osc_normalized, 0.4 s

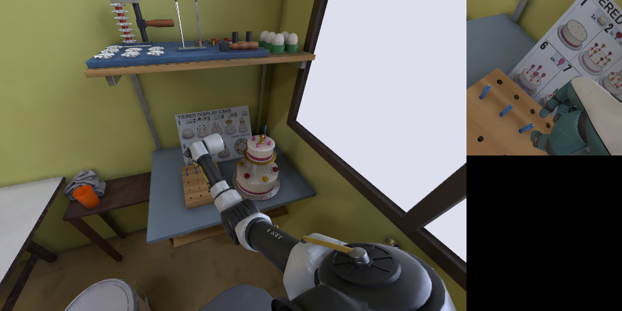R 678 -262 114, 7 -1 -100, 99 -9 7, 11, tips 15 28 124, 15 65 126, 6 43 74, -9 40 66, -21 39 60. Base. Head -32 40. Camera 66 -48 699, 65 -40 -65, -53 -85 0

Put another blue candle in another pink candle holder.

[0.009, 0.014, -0.029, 0.005, 0.002, 0.011, 0.78, 0.000, 0.000, 0.000, 0.000, 0.000, 0.000, 0.000, 0.000, 0.000, 0.000, 0.000, 0.000, 0.000, 0.000, 0.000, 0.000, 0.000, 0.000, 0.000, 0.000]
